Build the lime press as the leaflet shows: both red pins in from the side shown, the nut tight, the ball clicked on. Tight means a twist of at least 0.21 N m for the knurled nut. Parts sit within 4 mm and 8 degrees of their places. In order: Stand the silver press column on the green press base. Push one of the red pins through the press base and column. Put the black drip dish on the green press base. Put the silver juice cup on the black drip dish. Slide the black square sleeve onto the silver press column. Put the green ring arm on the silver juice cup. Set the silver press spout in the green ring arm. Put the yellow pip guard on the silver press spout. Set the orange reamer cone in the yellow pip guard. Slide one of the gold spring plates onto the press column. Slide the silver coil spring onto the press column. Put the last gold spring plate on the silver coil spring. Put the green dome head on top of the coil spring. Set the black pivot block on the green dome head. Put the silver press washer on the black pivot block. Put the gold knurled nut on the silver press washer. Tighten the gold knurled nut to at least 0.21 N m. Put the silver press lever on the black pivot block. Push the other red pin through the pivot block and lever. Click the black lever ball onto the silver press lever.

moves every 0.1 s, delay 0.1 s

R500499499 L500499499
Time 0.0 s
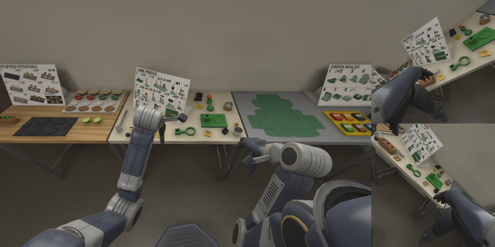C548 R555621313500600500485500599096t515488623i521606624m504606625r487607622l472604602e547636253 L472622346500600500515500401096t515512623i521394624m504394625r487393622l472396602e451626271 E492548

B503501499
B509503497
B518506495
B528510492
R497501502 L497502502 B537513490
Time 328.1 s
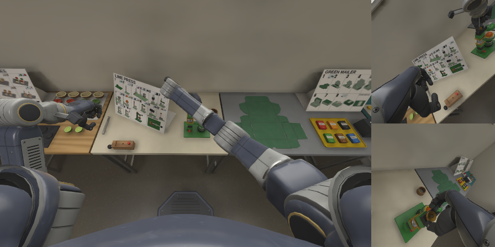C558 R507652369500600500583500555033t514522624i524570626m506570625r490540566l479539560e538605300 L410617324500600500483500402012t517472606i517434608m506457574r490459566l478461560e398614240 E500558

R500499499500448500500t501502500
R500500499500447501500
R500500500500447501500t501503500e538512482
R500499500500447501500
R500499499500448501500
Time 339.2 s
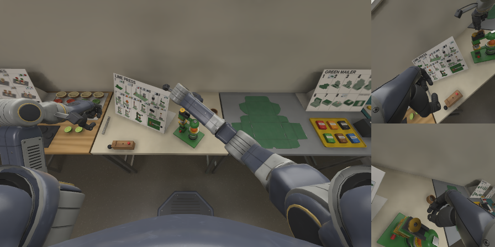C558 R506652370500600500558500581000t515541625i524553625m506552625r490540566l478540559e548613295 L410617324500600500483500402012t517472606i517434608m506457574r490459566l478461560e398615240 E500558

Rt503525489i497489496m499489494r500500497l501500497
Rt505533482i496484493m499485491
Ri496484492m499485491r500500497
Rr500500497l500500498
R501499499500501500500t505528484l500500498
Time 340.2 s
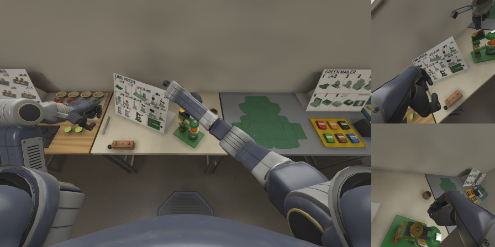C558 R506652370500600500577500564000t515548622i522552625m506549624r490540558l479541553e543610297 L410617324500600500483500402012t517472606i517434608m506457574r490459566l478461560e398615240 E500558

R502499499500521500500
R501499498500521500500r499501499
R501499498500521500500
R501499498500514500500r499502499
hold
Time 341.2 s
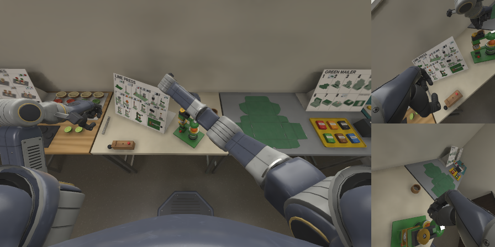C558 R507652370500600500596500529000t515548622i522553625m506549624r490543556l478542551e531601301 L410617324500600500483500402012t517472606i517434608m506457574r490459566l478461560e398615240 E500558

R501500499500497500500t501496499i501505499m500508500r501497503l501498503
R501500499501494500500t500479502i502517501m501516501r500498508l501498507
R502499499501481500500t500477503i500513501m501514501r500499505l500499505
R501499499500467500500t499480502i500511500m501513501r500500503e532522490
R502500499500461500500m500507501r500500502l500500502
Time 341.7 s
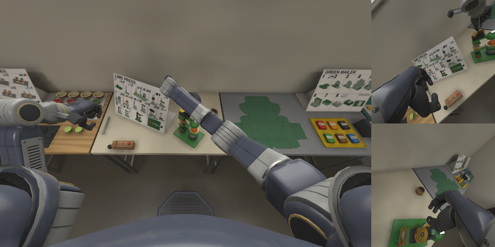C558 R507652370500600500587500549021t515530624i524566626m506564625r490540563l478539557e536605300 L410617324500600500483500402012t517472606i517434608m506457574r490459566l478461560e399614239 E500558

R501500498500463500500
R500499498500477500500t500499500r500500502
R500499499500491500500r500500502l501500501
hold
hold
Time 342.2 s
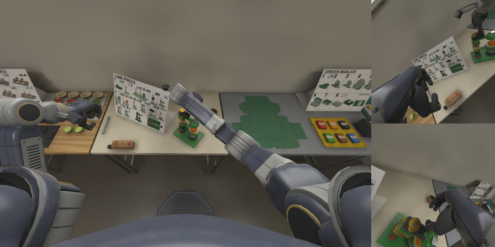C558 R506651370501600500557500582031t515524624i524569625m506569625r490540566l479539559e548613295 L409617324500600500483500402012t517472606i517434608m506457574r490459566l478461560e398614240 E500558

Rt500504500i500497500m500496500
Ri500496500m500495500
Rt500504500m500495500
Rt500504500i500496500m500495500
Ri500496500m500495500
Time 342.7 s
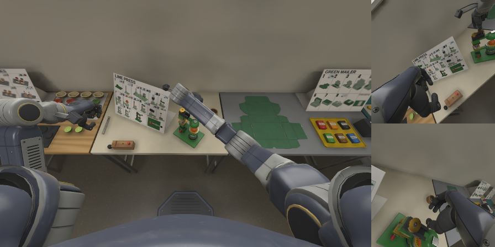C558 R506651370500600500558500582022t515528624i524566625m506564625r490540566l479539559e548613295 L410617324500600500483500402012t517472606i517434608m506457574r490459566l478461560e398614240 E500558

Rt500504500i500496500m500495500
Rt500503500i500496500m500495500
Rt500504500i500496500m500495500
Rt500504500i500496500m500495500
Rt500504500i500496500m500494500
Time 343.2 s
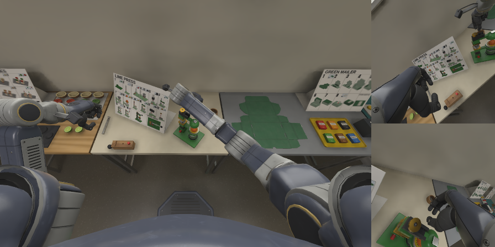C558 R506651370501600500558500582010t515533624i524559625m506557626r490540566l479539559e548613294 L410617324500600500483500402012t517472606i517434608m506457574r490459566l478461560e398614240 E500558

Rt500504500i500496500m500495499
Rt500504500i500495500
Rt500504500i500495500m500498500
Rt500504500i500495500
Rt500504500
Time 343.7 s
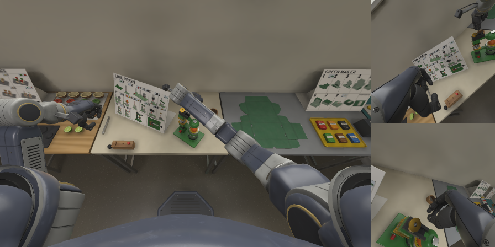C558 R506651370500600500558500582000t515539624i524552625m506551625r490540566l479539559e548613294 L410617324500600500483500402012t517472606i517434608m506457574r490459566l478461560e398614240 E500558

Rt500504499i499498499m500498499
Rt501515494i498493497m499493496r500500498l500500498
Rt503526487i496487494m499487492r500500497
Rt504532482i495483492m498484490r500500497l501500497
R501499499500502500500r500500497
R501499499500510500500t504527485m500489493r500500497l501501498
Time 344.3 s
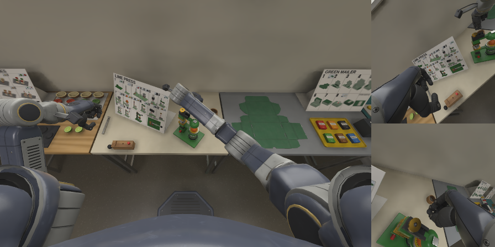C558 R506651370500600500558500582000t515547622i524550625m504546623r490540563l479539557e548613294 L410617324500600500483500402012t517472606i517434608m506457574r490459566l478461560e398614240 E500558

R500499499500517500500r500500497l500500498
R500499499500521500500r500500497l500500498
R500500500500522500500r500501497l500500498
R500499500501522500500r500501497l500501498
R501499499501522500500l500501498
